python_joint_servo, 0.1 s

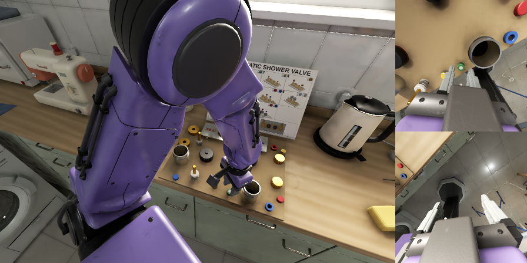R joints 152 65 58 127 -16 -119 97, 353 -235 268, 0 0 -100, 0 -100 0, 94. L joints 158 -11 8 132 25 -30 -15, 374 187 57, 0 0 -100, -31 -95 0, 32. Torso joints 766. Base. Head 47 46. Camera 104 59 604, 47 51 -72, 74 -68 0
right.servo_j([2.655, 1.136, 1.004, 2.221, -0.279, -2.072, 1.692])
right.gripper.move(0.094)
left.servo_j([2.765, -0.197, 0.141, 2.303, 0.437, -0.521, -0.257])
left.gripper.move(0.032)
torso.move(0.766)
base.move(0.000, 0.000, 0.000)
head.move(0.826, 0.798)

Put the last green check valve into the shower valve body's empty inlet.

left.servo_j([2.689, -0.197, 0.139, 2.291, 0.425, -0.448, -0.283])
